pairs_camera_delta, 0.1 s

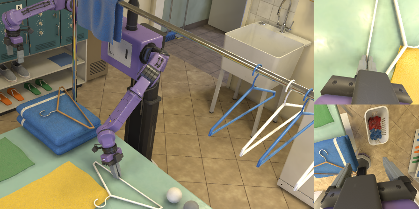R -732 -248 2054, -12 83 55, -71 -46 54, 94. L -187 328 1856, 21 92 32, -62 38 -69, 8. Camera 1335, 11 -83 -55

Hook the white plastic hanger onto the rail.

R: position x=+0 y=+0 z=+0 | L: position x=+1 y=-7 z=-5 rotation rx=+0.0 ry=+0.0 rz=+0.0 grip=-8
